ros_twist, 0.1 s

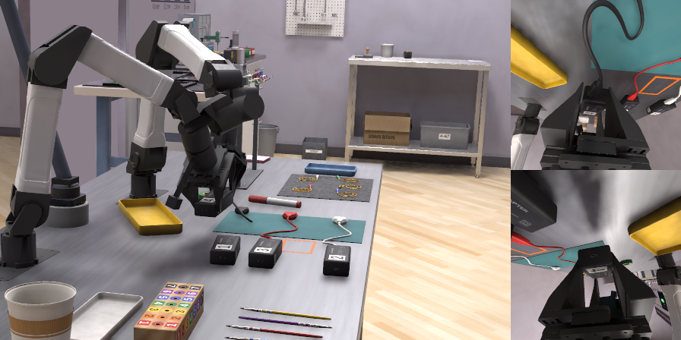R 336 -28 75, 4 62 -78, -100 3 -3, 48. L 335 82 81, 2 -42 -91, 100 -3 3, 41. Camera 860 -1656 484, -25 95 -19, 97 26 3

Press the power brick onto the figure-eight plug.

right_twist: {linear: {x: 0.000, y: 0.000, z: 0.000}, angular: {x: 0.00, y: 0.00, z: 0.00}}
right_gripper: {position: 0.038}
left_twist: {linear: {x: 0.000, y: 0.000, z: 0.000}, angular: {x: 0.00, y: 0.00, z: 0.00}}
left_gripper: {position: 0.041}
